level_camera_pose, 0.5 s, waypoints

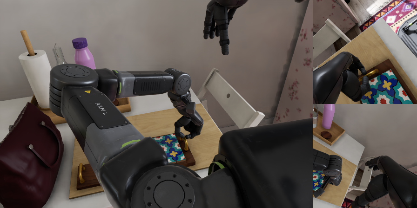R 139 212 570, 0 100 0, -15 0 99, 96, tips 15 -12 123, 21 106 124, 4 106 125, -13 107 122, -28 104 102. L 63 557 586, -37 92 -12, -89 -39 -24, 0, tips 17 -35 107, 19 -54 108, 6 -45 63, -10 -42 56, -22 -42 51. Base. Camera 621, -3 57 82, 100 6 0
R535553393500600500485500599096t500500500i500500500m500500500r500500500l500500500 L516639397463592488411461476000t500500500i500500500m500500500r500500500l500500500 B500500500

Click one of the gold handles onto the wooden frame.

L516640397463592488411461476000t501487493i503512492r500500501
